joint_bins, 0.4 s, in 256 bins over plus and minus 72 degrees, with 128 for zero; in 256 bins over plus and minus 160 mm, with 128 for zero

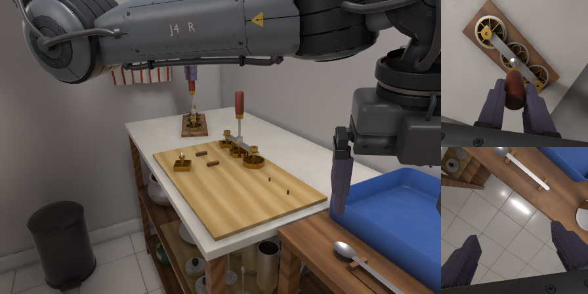R joints 20 1 21 82 14 -99 72, 529 -377 237, 9 13 -99, 96 -28 5, 94. L joints -2 96 -51 94 -36 3 133, 230 625 220, 0 0 -100, -64 77 0, 26. Torso joints 657. Base. Camera 347 -641 417, 0 92 -38, 100 -1 -3

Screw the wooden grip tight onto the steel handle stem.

128 128 128 128 128 128 128 255 125 127 131 127 128 128 76 1 128 128 128 128
